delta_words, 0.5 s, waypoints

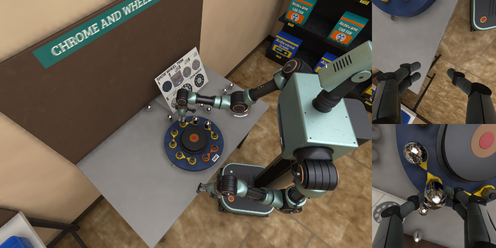R -17 1170 719, 0 100 0, -19 0 -98, 36, tips 0 -26 145, 12 27 146, -12 26 147. L 109 1130 230, -34 94 4, 87 33 -36, 52, tips 0 35 146, 12 -34 146, -12 -34 146. Base. Camera 1292, 0 87 50, 100 0 0

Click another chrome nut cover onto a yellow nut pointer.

R right 1 down 1 away 1 close 15t500517494i500485496m500485496 L right 0 open 1t500499500i500500500m500500500 B500500500
